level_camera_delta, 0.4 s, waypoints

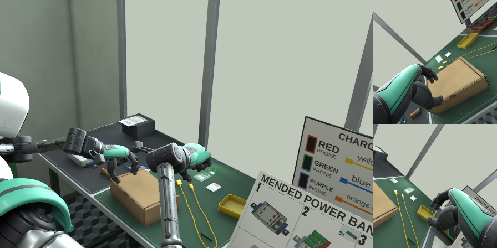R 44 520 850, 20 91 37, 45 -42 79, 25, tips 15 26 124, 24 66 125, 7 66 125, -10 40 66, -21 39 60. L -168 627 989, 21 96 17, -75 27 -61, 43, tips 15 -18 124, 24 -76 126, 6 -76 126, -10 -40 66, -21 -39 59. Base. Camera 751, 2 40 92, 100 -5 0

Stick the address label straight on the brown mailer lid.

R499500501500500500499t500501500i500501500m500500501r499500500l500500500 L463450569505507494486t500489499i500506499m500507499r500500499l500500499
